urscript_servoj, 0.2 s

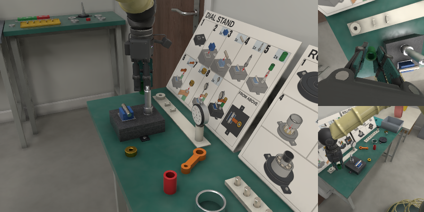R joints 124 12 49 89 -51 -64 91, 785 43 84, 1 1 -100, -58 -81 -1, 25. Torso joints 487. Camera 450 -730 460, 39 79 -48, 89 -45 -1
servoj([2.1721, 0.2112, 0.8592, 1.5528, -0.8982, -1.1093, 1.5827])
rq_move(199)
set_torso([0.487])

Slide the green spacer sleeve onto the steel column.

servoj([2.2178, 0.2719, 0.8989, 1.5691, -0.8898, -1.1926, 1.4248])
rq_move(211)
set_torso([0.486])
